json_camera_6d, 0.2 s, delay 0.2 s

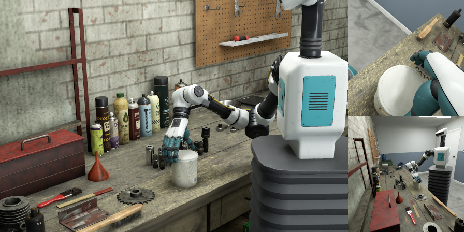R 38 145 1854, 20 96 21, -48 28 -83, 96, tips 16 -27 114, 21 121 115, 4 121 116, -13 122 112, -28 118 92. Camera 783, -2 -96 -29
{"arm": {"position": [0.038, 0.145, 1.854], "rotation": [0.854, -0.069, -0.516, -0.480, 0.280, -0.832], "gripper": 0.096, "thumb": [0.016, -0.027, 0.114], "index": [0.021, 0.121, 0.115], "middle": [0.004, 0.121, 0.116], "ring": [-0.013, 0.122, 0.112], "little": [-0.028, 0.118, 0.092]}}

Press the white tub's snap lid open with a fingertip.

{"arm": {"position": [0.034, 0.147, 1.855], "rotation": [0.675, -0.264, -0.689, -0.637, 0.264, -0.725], "gripper": 0.096, "thumb": [0.015, -0.028, 0.113], "index": [0.021, 0.121, 0.114], "middle": [0.004, 0.121, 0.116], "ring": [-0.013, 0.121, 0.112], "little": [-0.028, 0.118, 0.092]}}
